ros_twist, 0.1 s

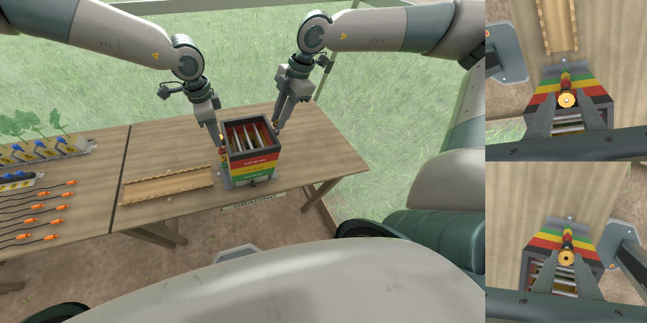R 521 -249 265, -1 16 -99, -99 -10 0, 30. L 521 -30 243, 0 -14 -99, 100 0 0, 40. Base. Camera 126 -19 657, 55 -14 -82, -25 -97 0

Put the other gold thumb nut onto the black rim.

right_twist: {linear: {x: 0.003, y: -0.006, z: -0.033}, angular: {x: -0.07, y: 0.03, z: -0.06}}
right_gripper: {position: 0.000}
left_twist: {linear: {x: 0.000, y: 0.000, z: 0.000}, angular: {x: 0.00, y: 0.00, z: 0.00}}
left_gripper: {position: 0.040}
cmd_vel: {linear: {x: 0.000, y: 0.000}, angular: {z: 0.00}}
